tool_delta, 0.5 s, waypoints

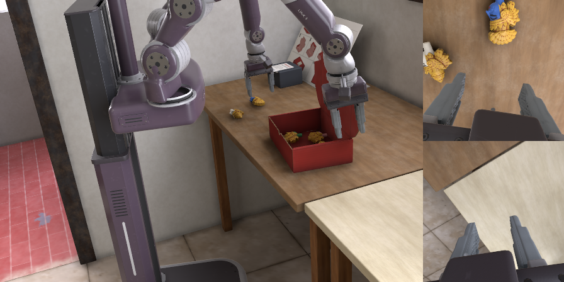R 280 533 1108, 13 99 0, 99 -13 0, 45. L 114 662 1796, 4 100 5, 98 -4 18, 76. Base. Camera 754, -5 43 90, 99 11 0

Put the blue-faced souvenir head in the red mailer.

R500500500 L583502525505507466500 B500500500
